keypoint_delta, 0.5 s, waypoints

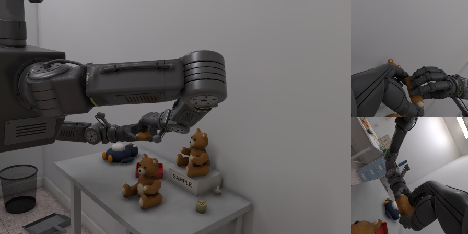R -78 335 1029, -17 81 56, -72 -49 50, 26, tips 12 19 104, 17 58 105, 4 56 104, -11 64 102, -23 55 92. L -85 337 1042, 62 -3 -78, -77 16 -61, 61, tips 12 -4 105, 18 -80 106, 3 -75 105, -10 -75 102, -23 -77 91. Base. Camera 562, 2 25 97, 100 -6 0

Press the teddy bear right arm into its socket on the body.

R499500499504502498497498503t500498500i500502500m500501500r500502500l500502500 L500500500511497510488501492t503470495i500518500m501508499r500503500l500502501 B500500500
